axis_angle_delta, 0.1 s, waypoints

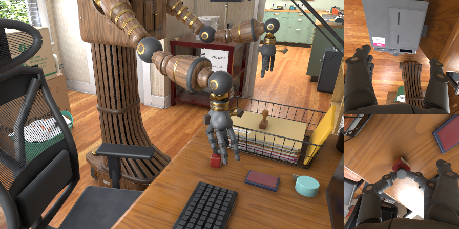R 675 -479 72, 3 -2 -100, 81 -59 4, 19, tips 0 -19 144, 23 81 144, 0 18 146, -23 77 145. L 698 237 168, 0 0 -100, 0 -100 0, 126, tips 0 76 145, 23 -74 147, 0 -74 147, -23 -74 147. Camera 906 -1274 572, -41 81 -42, 89 45 0

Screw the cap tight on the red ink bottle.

right position: -0.1 0.0 -0.2; rotation: 0.01 0.00 -1.00 36.5; gripper: 0.5; thumb: 0.0 2.3 -1.0; index: 0.0 -0.3 0.1; middle: 0.0 -3.2 -1.7; ring: 0.0 0.1 0.0
left position: 0.0 0.0 0.1
